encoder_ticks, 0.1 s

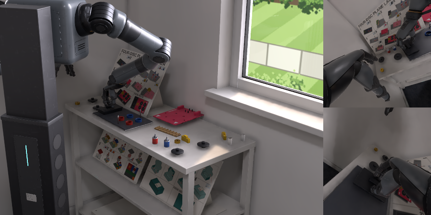R joints 41 48 -84 99 42 -24 17, 484 -44 50, -1 4 -100, 50 86 3, 28, tips 16 24 123, 26 69 125, 6 68 124, -13 40 63. L joints -15 31 -23 136 13 -72 15, 419 179 194, 0 0 -100, -94 34 0, 96, tips 17 13 122, 29 -106 123, 6 -107 125, -18 -107 121. Torso joints 771. Base. Camera -1542 -1036 849, 89 31 -34, 33 -94 0
2518,2592,1096,3171,2530,1779,2237,28,16,24,123,26,69,125,6,68,124,-13,40,63,1873,2401,1787,3600,2201,1231,2221,96,17,13,122,29,-106,123,6,-107,125,-18,-107,121,771,0,0,2048

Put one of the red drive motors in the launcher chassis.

2518,2590,1097,3171,2529,1777,2238,28,16,24,123,26,69,125,6,68,124,-13,40,66,1871,2402,1789,3600,2202,1232,2220,96,17,13,122,29,-106,123,6,-107,125,-18,-107,121,771,0,0,2048
